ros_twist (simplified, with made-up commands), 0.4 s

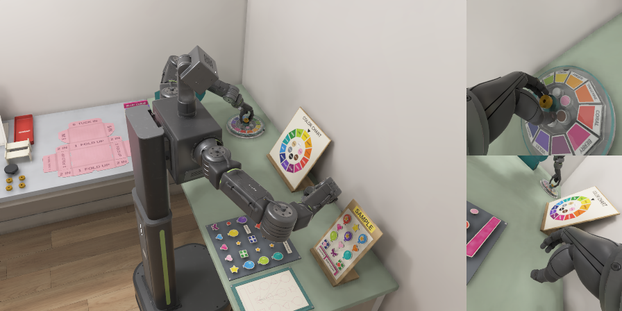R 418 -323 118, 0 0 -100, 35 94 0, 45, tips 12 11 105, 20 68 105, 5 68 105, -8 34 55, -18 33 50. L 521 372 46, -2 0 -100, -99 -13 2, 35, tips 13 -15 105, 20 -63 105, 5 -63 105, -8 -34 54, -18 -33 48. Base. Camera -395 -1152 1265, 38 67 -64, 89 -45 5

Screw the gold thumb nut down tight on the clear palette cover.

right_twist: {linear: {x: 0.001, y: -0.001, z: -0.001}, angular: {x: 0.00, y: 0.00, z: 0.00}}
right_gripper: {position: 0.044}
right_thumb: {thumb_x: 0.000, thumb_y: 0.000, thumb_z: 0.000}
right_index: {index_x: 0.000, index_y: 0.000, index_z: 0.000}
right_middle: {middle_x: 0.000, middle_y: 0.000, middle_z: 0.000}
right_ring: {ring_x: 0.000, ring_y: 0.000, ring_z: 0.000}
right_little: {little_x: 0.000, little_y: 0.000, little_z: 0.000}
left_twist: {linear: {x: 0.001, y: -0.003, z: -0.004}, angular: {x: -0.01, y: 0.00, z: 1.96}}
left_gripper: {position: 0.035}
left_thumb: {thumb_x: 0.000, thumb_y: 0.000, thumb_z: 0.000}
left_index: {index_x: 0.000, index_y: 0.000, index_z: 0.000}
left_middle: {middle_x: 0.000, middle_y: 0.000, middle_z: 0.000}
left_ring: {ring_x: 0.000, ring_y: 0.000, ring_z: 0.000}
left_little: {little_x: 0.002, little_y: 0.000, little_z: 0.006}
cmd_vel: {linear: {x: 0.000, y: 0.000}, angular: {z: 0.000}}
